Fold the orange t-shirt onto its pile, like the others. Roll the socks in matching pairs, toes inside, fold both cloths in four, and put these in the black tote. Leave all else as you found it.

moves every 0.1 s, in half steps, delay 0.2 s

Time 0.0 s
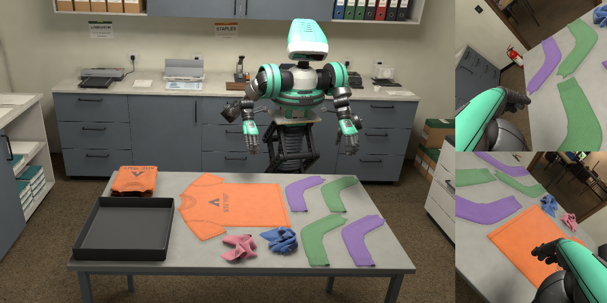C526 R537710703500600500525500403096t515488623i521606624m504606625r487607622l472604602e508700797 L643696674501600501475500597096t515512623i521394624m504394625r487393622l472396602e678695755

hold
B500498499
B501492498
B503484495
B504476493
B505469491
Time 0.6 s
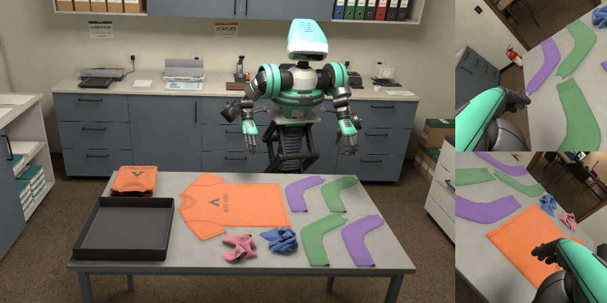C526 R535710703500600500525500403096t515488623i521606624m504606625r487607622l472604602e507700797 L641696674500600500476500597096t515512623i521394624m504394625r487393622l472396602e677695755

B506462489
B507456486
B508451485
B508447484
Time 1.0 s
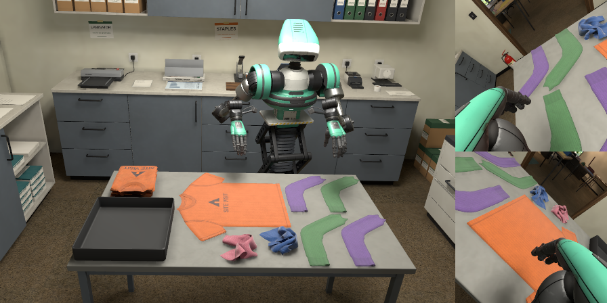C526 R518710699500600500522500402096t515488623i521606624m504606625r487607622l472604602e495700795 L624696667500600501479500598096t515512623i521394624m504394625r487393622l472396602e663695748

B509443483
B509440481
B509439481
B509439481
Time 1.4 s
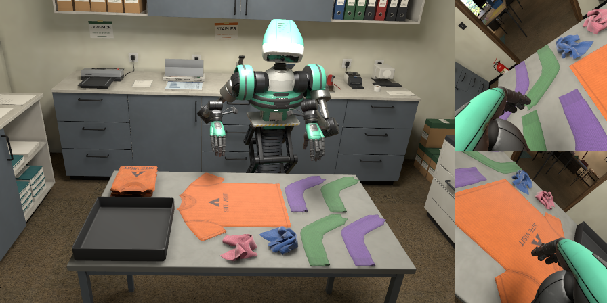C526 R487710694500600500516500401096t515488623i521606624m504606625r487607622l472604602e467700791 L591696656501600501484500599096t515512623i521394624m504394625r487393622l472396602e633695733

B510439481
B509440482
B509443483
B508447484
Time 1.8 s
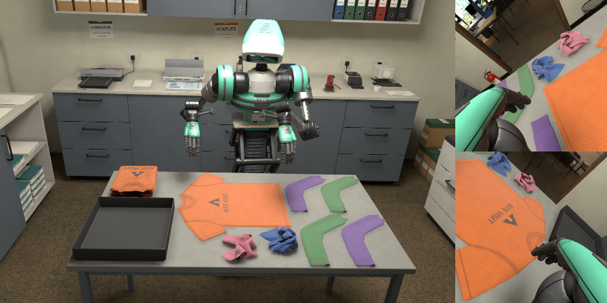C526 R457710691500600500510500401096t515488623i521606624m504606625r487607622l472604602e442700789 L558696647501600501490500599096t515512623i521394624m504394625r487393622l472396602e604695722

B508451485
B507457487
B506463488
B505470490
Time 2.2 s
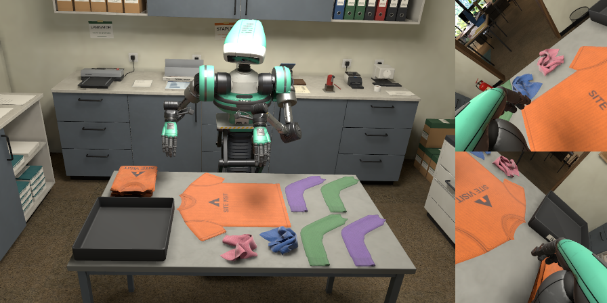C526 R434711689500600500506500400096t515488623i521606624m504606625r487607622l472604602e426700788 L533696641501600501494500600096t515512623i521394624m504394625r487393622l472396602e586695715

B504477493
B502485496
B501492498
hold
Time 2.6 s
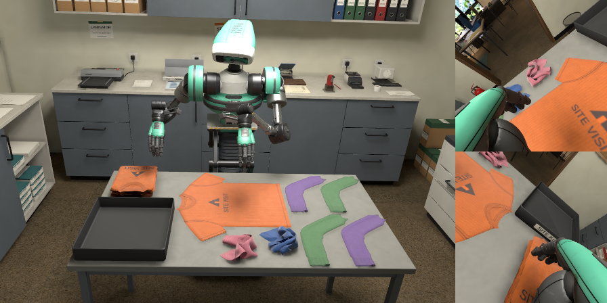C526 R419711689500600500504500400096t515488623i521606624m504606625r487607622l472604602e412700788 L517696638501600501497499600096t515512623i521394624m504394625r487393622l472396602e569695710

hold
hold
hold
hold
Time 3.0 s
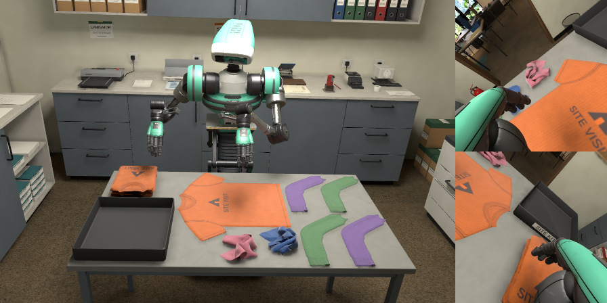C526 R419710689500600500504500400096t515488623i521606624m504606625r487607622l472604602e411700788 L517696638501600500497500600096t515512623i521394624m504394625r487393622l472396602e568695710

R511506491t500501500i500499500r500499500l500499501 L513510506t500499500i500501500r500502500l500501501e524502504
R527512479t500507502i500497501m500498500r500496500l500497502 L533522515t500493502i500503501m500502500r500505500l500503502e548506513
R543518467t500501501i500499501r500498500l500499501 L553534521t500499500i500501500r500502500l500501501e559518527
R552522459t500507501i500495501m500499500r500494500l500496502 L562540525t500494501i500505501m500501500r500505500l500504502e558526542
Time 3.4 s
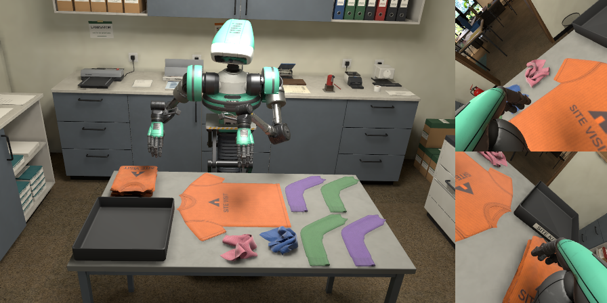C526 R421712687500600500504500400096t515490624i521604625m504606625r487605622l472603603e411701786 L520698640501600500497500600096t515510624i521396625m504394625r488396622l472397603e573695711

R553526456t500515502i500491502m500497500 L565546526t500486502i500509502m500503500e559528551
R553526456t500505501i500497500m500495500l500497501 L563546527t500494500i500506500m500505500r500505500l500503501
R553526456m500495500r500496500l500499501 L564546529i500503500m500505500r500504500l500501501
R553524456i500503498m500495500r500495500l500498501 L566544527t500501499i500502499m500505500r500505500l500502501
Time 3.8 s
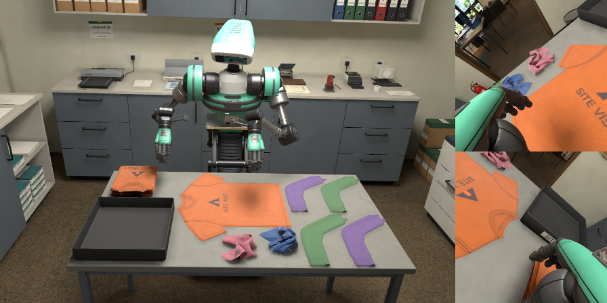C526 R431717679500600501504501400084t515500625i521594628m504603625r488600622l472597606e408701779 L532706644501600500497500600086t515500625i521403626m504397625r488400622l472403606e583700718

R553524456t500498499i500499498m500495500r500495500 L566544527t500499500i500503500m500505500r500505500
R555526457t500502499m500495500r500495500l500497501 L566546527t500496500i500504500m500505500r500505500l500503501
R555526457t500506499i500498498m500495500r500496500l500497501 L566546527t500496500i500504500m500505500r500504500l500503501
R553526456t500504500i500495499m500495500r500495500l500497501 L566544527t500495500i500504500m500505500r500505500l500503501
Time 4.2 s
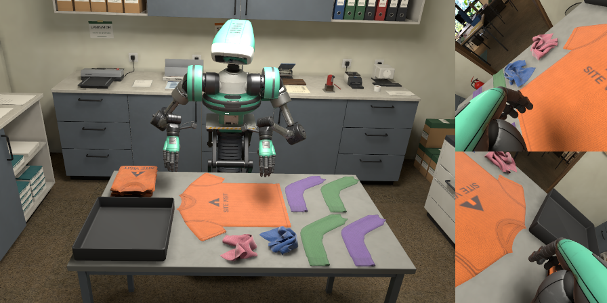C526 R442722669500600501503501400082t515498625i521592627m504597625r488594622l472595607e409704767 L546716650501600500497500600080t515500624i521407625m504404625r488406622l473405607e595703731

R553526456t500503500i500497500m500495500r500495500l500497501 L564546529t500496500i500504500m500505500r500504500l500503501
R552524459t500503500i500497500m500495500r500495500l500496501 L563544527t500496500i500505500m500505500r500504500l500504501
R541520468i500497500m500495500r500497500 L550534521m500505500r500503500
R529514478t500503500m500496500 L534524514t500495500m500501500
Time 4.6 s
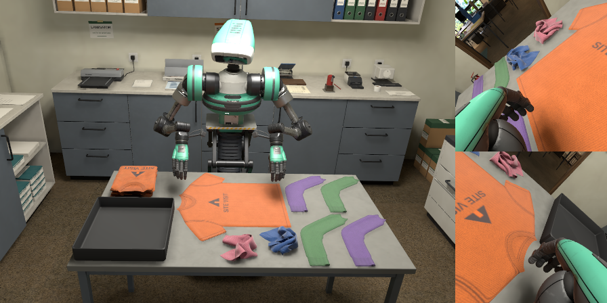C526 R454728660500600501503501400072t515502625i521588626m504590625r488588622l472590609e414708756 L560726656501600500497500600069t515494624i521412626m504410625r488412622l473409609e606703745

R514506489t500503500 L517512508t500488500i500505500m500503500
Rt500502500 Lt500498500i500501500m500501500
Rt500509500i500496500m500497500 L498498501498500501500t500503500i500499500m500502500
Rt500501500i501500500m500499500
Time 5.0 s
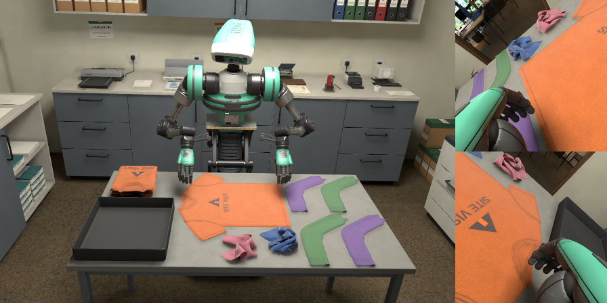C526 R459731656500600500503500400064t515507625i521586626m504586625r488586622l472588609e419710750 L567730659501600501497499600055t515486625i521417625m504414625r488414622l473412609e611701753

Rt500503500i500499500m500499500 L500500500
R500502500t500497500i500502500m500501500 L502502499
R499510498 L500510500t500501500
R499520498m500501500 L500520500
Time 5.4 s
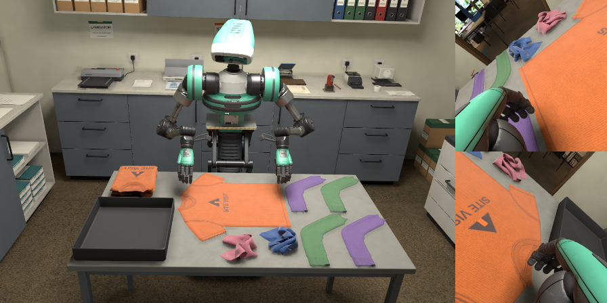C526 R459731656500600500503500400059t515510625i521584626m504584625r488586622l472588609e419710750 L566730659500600500497500600061t515491625i521415625m504415625r488414622l473412609e611701754

R499532498 L500532500
R501542497 L500540500
R501544497 L500544500
R501542497 L500544500
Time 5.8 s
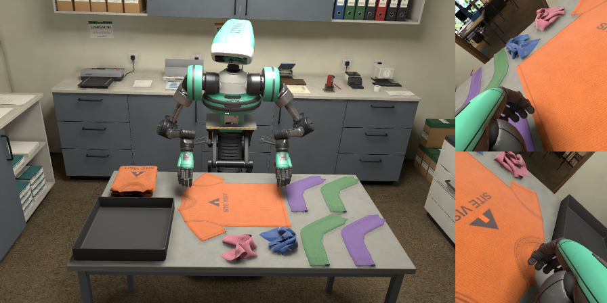C526 R459737655500600500503500400062t515508625i521585626m504585625r488586622l472588609e420711752 L566737659500600500497500600062t515492625i521415625m504415625r488414622l473412609e610702755

R499534498 L500534500500498500500
R499524498 L498524501
R500512500 L498512501500500500500
hold
